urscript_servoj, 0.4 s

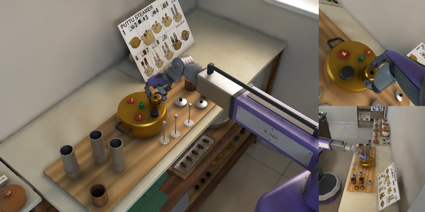R joints -12 87 138 14 -53 -23, 739 203 129, -2 0 -100, 86 51 -1, 35, tips 15 23 122, 24 73 123, 6 73 124, -8 28 66, -17 31 57. Torso joints 700. Base. Camera -201 689 1148, 62 -33 -71, -48 -88 -1
servoj([-0.2136, 1.5243, 0.138, 0.2508, -0.9335, -0.4087])
rq_move(159)
set_thumb([0.015, 0.023, 0.122])
set_index([0.024, 0.073, 0.123])
set_middle([0.006, 0.073, 0.124])
set_ring([-0.008, 0.028, 0.066])
set_little([-0.017, 0.031, 0.057])
set_torso([0.700])
set_base([0.000, 0.000, 0.0000])

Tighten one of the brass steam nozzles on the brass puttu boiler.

servoj([-0.3797, 1.5250, 0.146, -0.4913, -1.0972, 0.9200])
rq_move(200)
set_thumb([0.017, 0.030, 0.121])
set_index([0.023, 0.069, 0.123])
set_middle([0.007, 0.064, 0.121])
set_ring([-0.008, 0.029, 0.063])
set_little([-0.016, 0.031, 0.057])
set_base([0.000, 0.000, -0.0003])
